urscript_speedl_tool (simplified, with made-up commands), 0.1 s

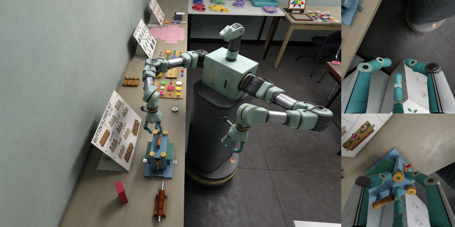R -87 880 756, 4 100 -8, 95 -1 32, 36, tips 0 -26 147, 22 13 146, -22 13 146. L 305 821 602, -9 100 4, 45 1 89, 36, tips 0 26 147, 22 -13 146, -23 -13 147. Base. Camera 1056, 0 70 71, 100 0 0

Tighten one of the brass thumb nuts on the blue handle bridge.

right: speedl(in_tool([0.009, 0.006, 0.032, 0.00, 0.00, 0.00]), a=5)
right: rq_move(190)
right: set_thumb([0.000, 0.000, 0.000])
right: set_index([0.000, 0.000, 0.000])
right: set_middle([0.000, 0.000, 0.000])
left: speedl(in_tool([0.000, 0.000, 0.000, 0.00, 0.00, 0.00]), a=5)
left: rq_move(191)
left: set_thumb([0.000, 0.000, 0.000])
left: set_index([0.000, 0.000, 0.000])
left: set_middle([0.000, 0.000, 0.000])
set_base([0.000, 0.000, 0.00])
